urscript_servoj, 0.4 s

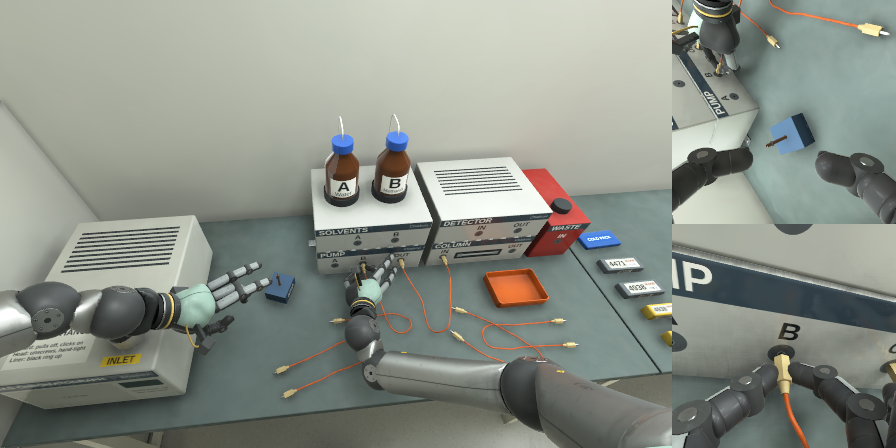R joints 27 18 -86 70 62 -42 116, 616 -132 47, 92 -18 -36, -5 -94 34, 3, tips 0 -12 143, 23 86 142, 0 9 145, -23 82 144. L joints 61 71 -94 122 -26 -9 64, 456 164 183, 33 -59 -73, -36 64 -68, 40, tips 0 30 129, 23 -102 129, 0 -28 130, -23 -103 129. Torso joints 854. Base. Camera 129 -6 798, 66 -6 -75, -10 -100 0
servoj([0.4686, 0.3212, -1.5096, 1.2238, 1.0818, -0.7381, 2.0204]) # right
rq_move(248) # right
set_thumb([0.000, -0.012, 0.143]) # right
set_index([0.023, 0.086, 0.142]) # right
set_middle([0.000, 0.009, 0.145]) # right
set_ring([-0.023, 0.082, 0.144]) # right
servoj([1.0682, 1.2427, -1.6383, 2.1379, -0.4474, -0.1515, 1.1167]) # left
rq_move(174) # left
set_thumb([0.000, 0.030, 0.129]) # left
set_index([0.023, -0.102, 0.129]) # left
set_middle([0.000, -0.028, 0.130]) # left
set_ring([-0.023, -0.103, 0.129]) # left
set_torso([0.854])
set_base([0.000, 0.000, 0.0000])

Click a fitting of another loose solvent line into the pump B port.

servoj([0.4662, 0.3220, -1.5078, 1.2228, 1.0842, -0.7283, 2.0201]) # right
rq_move(255) # right
set_thumb([0.000, 0.017, 0.125]) # right
set_index([0.023, 0.085, 0.143]) # right
set_middle([0.000, -0.036, 0.109]) # right
set_ring([-0.023, 0.081, 0.144]) # right
servoj([1.0678, 1.2440, -1.6384, 2.1396, -0.4467, -0.1523, 1.1162]) # left
set_thumb([0.000, 0.030, 0.130]) # left
set_index([0.023, -0.102, 0.130]) # left
set_ring([-0.023, -0.102, 0.130]) # left
set_base([0.000, 0.000, 0.0005])
